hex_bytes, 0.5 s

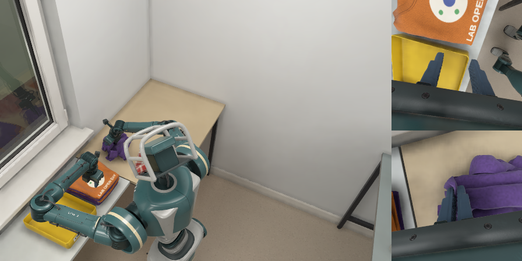R -408 1571 1447, -45 87 22, 41 -1 91, 5. L -402 1437 1058, -11 98 15, 90 16 -41, 44. Base. Camera 1649, 5 70 71, 100 -7 0

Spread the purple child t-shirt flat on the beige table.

8EF8A95067CD890851F138008008008008008009A3800800800
